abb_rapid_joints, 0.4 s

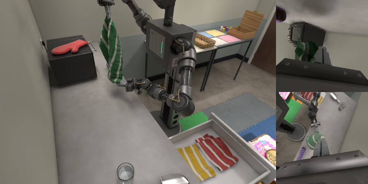R joints 145 11 -100 71 -71 63 41, 474 -8 1476, 1 49 -87, 76 56 33, 2. L joints 52 52 -94 133 22 -34 50, 482 97 1045, 68 -69 -23, 71 70 1, 2. Torso joints 806. Camera 772 1011 1739, -34 -70 -63, -90 43 0
T_ROB_R: MoveAbsJ [144.8,11.0,-100.2,70.8,-70.8,62.6,41.2], vmax, fine, tool0;
T_ROB_R: g_MoveTo 2.1;
T_ROB_L: MoveAbsJ [52.3,51.6,-94.1,133.4,21.6,-34.3,49.7], vmax, fine, tool0;
T_ROB_L: g_MoveTo 1.9;
Set_torso [806.2];

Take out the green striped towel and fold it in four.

T_ROB_R: MoveAbsJ [143.5,14.9,-98.9,76.9,-70.7,59.8,40.1], vmax, fine, tool0;
T_ROB_R: g_MoveTo 0.0;
T_ROB_L: MoveAbsJ [70.9,62.5,-94.5,131.4,-2.6,-14.7,71.9], vmax, fine, tool0;
T_ROB_L: g_MoveTo 0.0;
